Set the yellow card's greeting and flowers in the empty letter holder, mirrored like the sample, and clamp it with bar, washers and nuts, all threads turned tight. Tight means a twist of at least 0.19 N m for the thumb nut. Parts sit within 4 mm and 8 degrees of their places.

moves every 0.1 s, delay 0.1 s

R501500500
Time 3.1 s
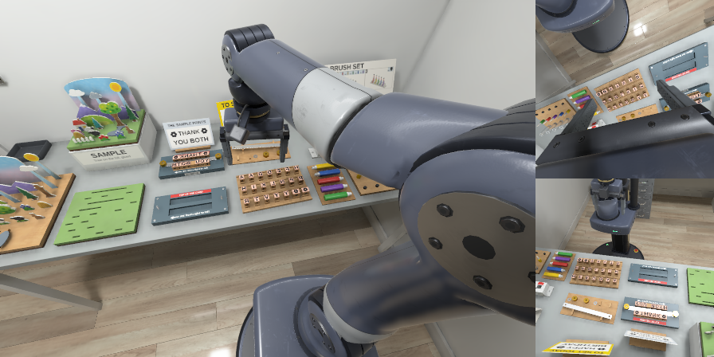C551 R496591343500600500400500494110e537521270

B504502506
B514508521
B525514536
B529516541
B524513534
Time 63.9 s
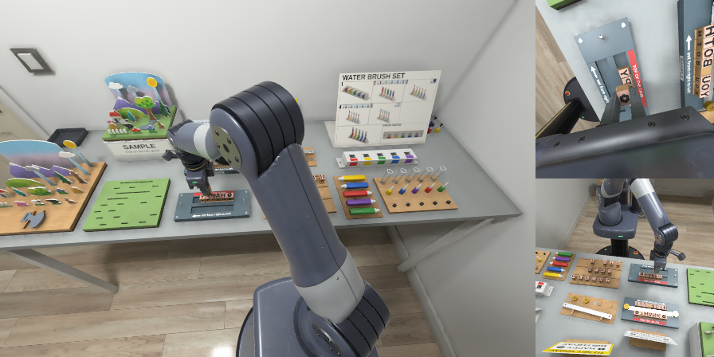C551 R449648362501600500494500600019e499542310

R470515501
R488519500
R498518500500501501500
R501513500
R502508500500500500500
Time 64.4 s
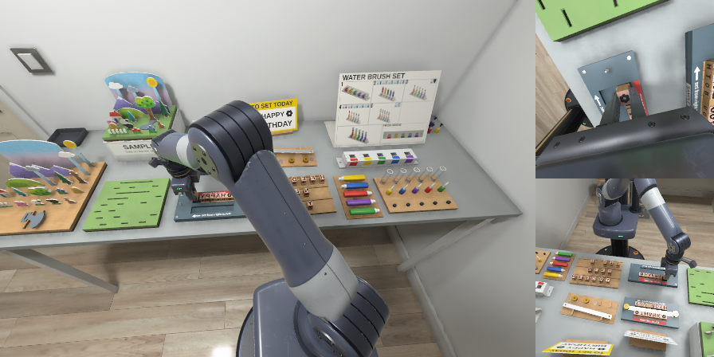C551 R438657363500600500495500600019e490550313

hold
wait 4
R502498499
hold
hold
hold
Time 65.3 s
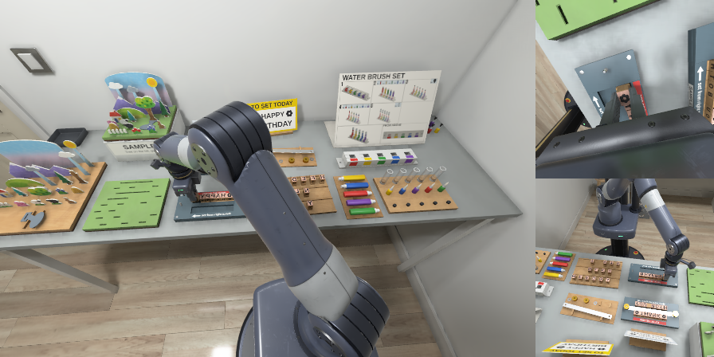C551 R438658363500600500495500600019e489551314

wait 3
R502500499
R503502500
R504503500
R503504500
R501504500
R500504500
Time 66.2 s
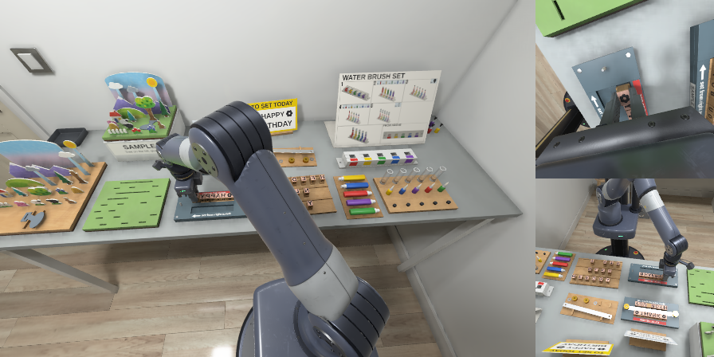C551 R439660363500600500494500600019e489551314

R501504500
R501503499
R501502499
hold
hold
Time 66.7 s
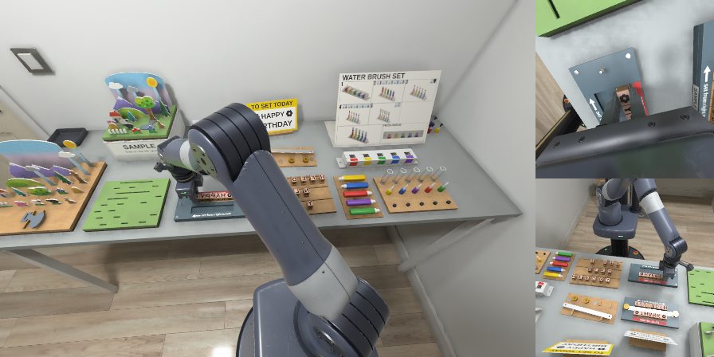C551 R439662363500600500495500600019e489552315

R501499500500500500510
hold
hold
R501499499
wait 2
R501498499
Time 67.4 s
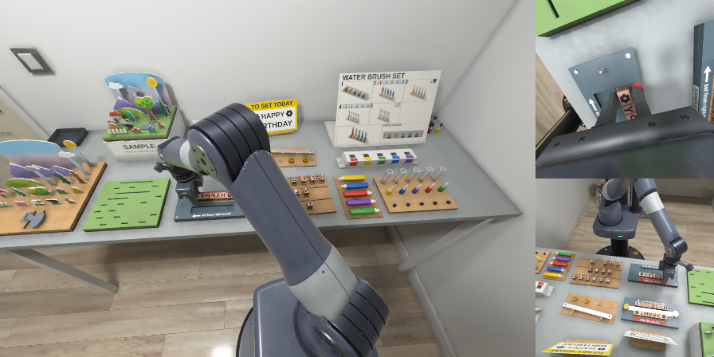C551 R439662363500600500495500600029e489553315

R502487500
R506476501
R522474505
R541479509500499500500
R552484512
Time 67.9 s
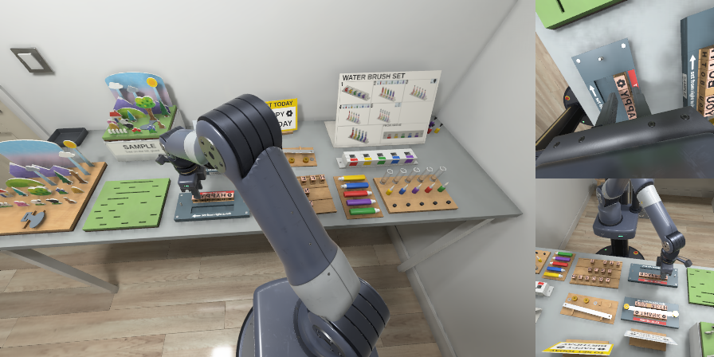C551 R445653364500600500494500600029e493548313

R554489512
R553493512
R554495513
R554496513500499500500
R555497513
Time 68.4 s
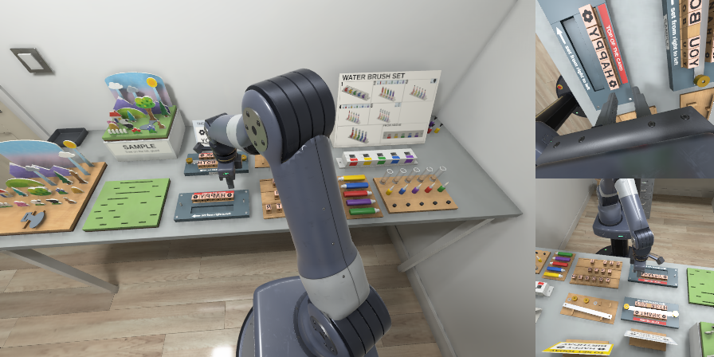C551 R474649371500600500493500600029e509539313

R554499513
R555500513
R553502512
R554504513500499499500
R549509512
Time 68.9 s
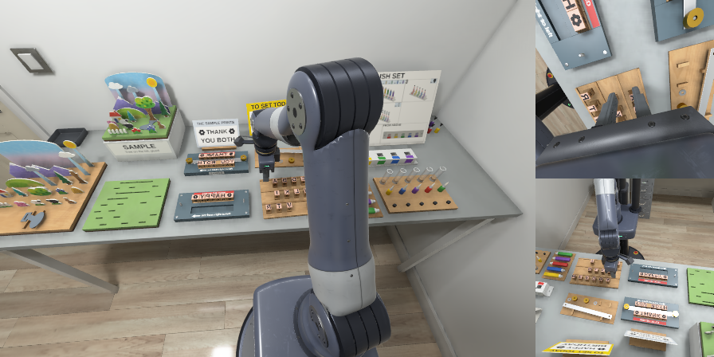C551 R504649378499600500493500600029e522536315

R542514510
R526516505
R511515502
R502509500
hold
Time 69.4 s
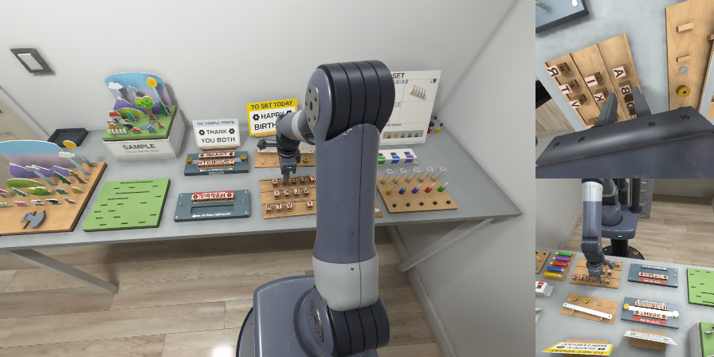C551 R519656382500600499492501600029e529539321

hold
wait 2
R500505499
R500511499
R500513499
R500511499
